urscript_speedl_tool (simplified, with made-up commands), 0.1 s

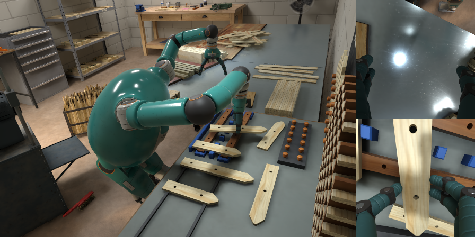R 202 612 941, -1 100 1, 18 0 98, 42, tips 0 -30 145, 12 29 146, -12 29 146. L 154 547 1445, 0 100 0, -99 0 14, 126, tips 0 75 145, 12 -74 147, -12 -74 147. Base. Camera 691, -5 50 86, 100 9 0

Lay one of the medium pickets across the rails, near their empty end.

right: speedl(in_tool([0.003, 0.241, 0.001, -0.03, 0.00, 0.73]), a=5)
right: rq_move(200)
right: set_thumb([0.000, 0.000, 0.000])
right: set_index([0.000, 0.000, 0.000])
right: set_middle([0.000, 0.000, 0.000])
left: speedl(in_tool([0.000, 0.000, 0.000, 0.00, 0.00, 0.00]), a=5)
left: rq_move(0)
left: set_thumb([0.000, 0.000, 0.000])
left: set_index([0.000, 0.000, 0.000])
left: set_middle([0.000, 0.000, 0.000])
set_base([0.000, 0.000, 0.00])
